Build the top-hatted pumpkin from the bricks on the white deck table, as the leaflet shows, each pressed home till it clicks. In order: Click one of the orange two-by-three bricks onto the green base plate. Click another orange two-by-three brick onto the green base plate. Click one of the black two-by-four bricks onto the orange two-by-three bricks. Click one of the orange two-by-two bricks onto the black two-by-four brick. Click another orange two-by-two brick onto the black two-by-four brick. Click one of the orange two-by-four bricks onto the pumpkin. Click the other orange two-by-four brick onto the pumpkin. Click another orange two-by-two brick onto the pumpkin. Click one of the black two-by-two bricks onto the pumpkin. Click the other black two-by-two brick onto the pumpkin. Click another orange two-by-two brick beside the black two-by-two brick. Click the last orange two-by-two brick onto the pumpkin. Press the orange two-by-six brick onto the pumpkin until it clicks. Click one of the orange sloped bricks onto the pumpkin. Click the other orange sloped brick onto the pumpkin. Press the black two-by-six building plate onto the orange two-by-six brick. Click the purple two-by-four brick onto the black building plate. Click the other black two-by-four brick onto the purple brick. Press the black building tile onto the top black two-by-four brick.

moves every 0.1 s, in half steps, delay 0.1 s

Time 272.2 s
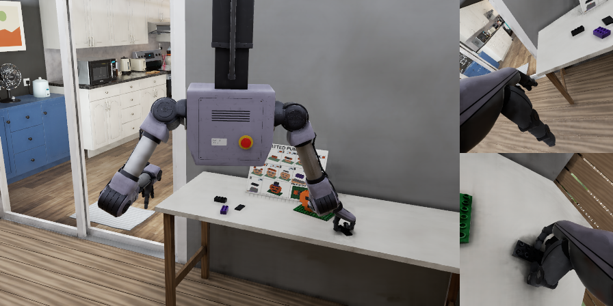C517 R640730694500600499599500516014t515526608i523566609m505544570r489540563l473538557e593656615 L414693686500600500502500400096t515512623i526395624m505394625r484394622l460398603e406646580

Rm500500497r500500497l500500498
Rm500500497r500500497l500500498
R498500499
R498484499500496500500m500500497r500501498l500501498
R499464502500494500500
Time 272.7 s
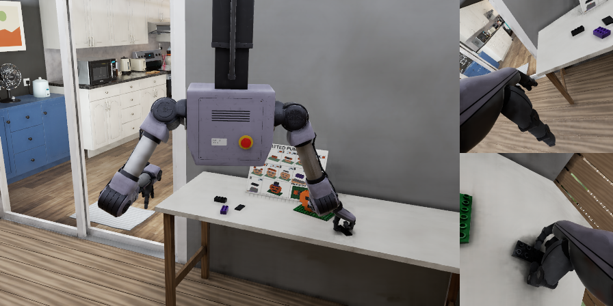C517 R640730694500600499599500516014t515525609i523566610m505544566r489540558l473538554e593656615 L414693686500600500502500400096t515512623i526395624m505394625r484394622l460398603e406646580

R497436510500490500500
R492414521499484502500m500501498r500501499l500501498
R482406538498478503500
R472406555498474503500
R459420576498474503500r500501499l500501499
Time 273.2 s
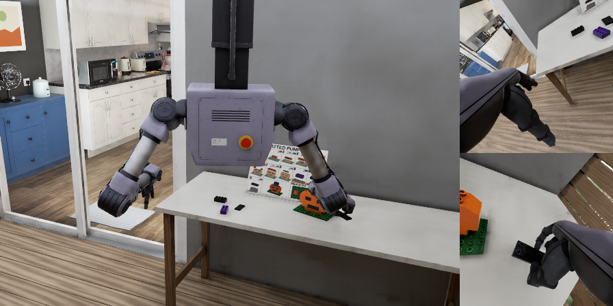C517 R637710700499600499595501531015t515525609i523566610m505545563r488542557l472540551e600653611 L414693686500600500502500400096t515512623i526395624m505394625r484394622l460398603e406646580

R450436591499474502500
R444448606499472502500
R442460610498472503500
R443474608498474503500
R446488603499474502500
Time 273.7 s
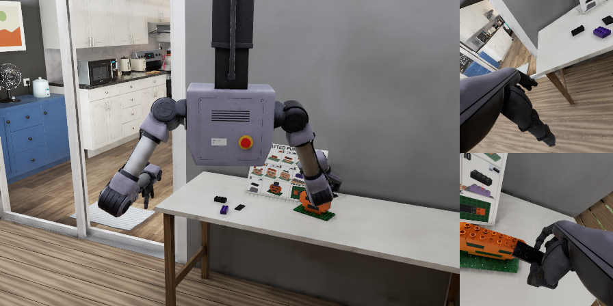C517 R624695726497600497584504553015t515525609i523566610m505545563r488543556l472541550e592655631 L414693686500600500502500400096t515512623i526395624m505394625r484394622l460398603e407646580

R455506583500478500500
R468522558502484501500
R482528531502490501500
R493522512500494500500
R499514502
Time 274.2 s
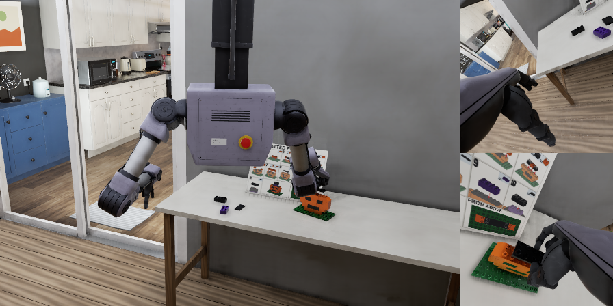C517 R614698743497600496575505566015t515525609i523566610m505545563r488543556l472541550e580654649 L414693686500600500502500400096t515512623i526395624m505394625r484394622l460398603e407646580

hold
hold
hold
hold
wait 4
R503506499504500498500
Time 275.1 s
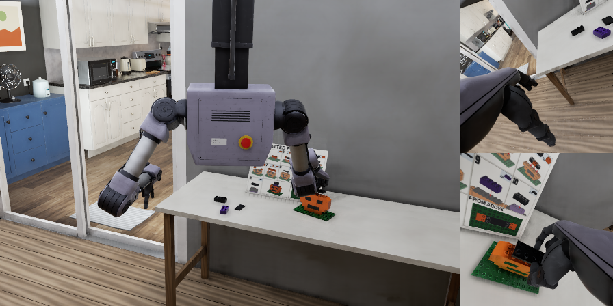C517 R614700743497600496574505567015t515525609i523566610m505545563r488543556l472541550e580654649 L414693686500600500502500400096t515512623i526395624m505394625r484394622l460398603e406646580

R504512498507500497500
R499514497505500499500
R498512499503502499500
R500508500
R502506501
